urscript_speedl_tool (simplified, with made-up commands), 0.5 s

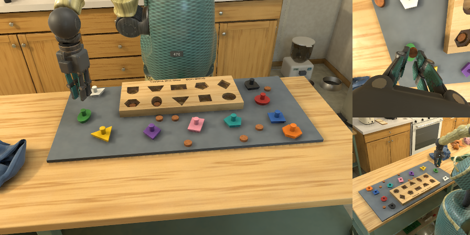R -327 534 865, -1 100 0, 94 1 -34, 20. Base. Camera 645, -1 60 80, 100 2 0

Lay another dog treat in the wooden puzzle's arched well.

speedl(in_tool([0.188, 0.132, 0.025, 0.00, 0.00, 0.00]), a=5)
rq_move(212)
set_base([0.000, 0.000, 0.000])
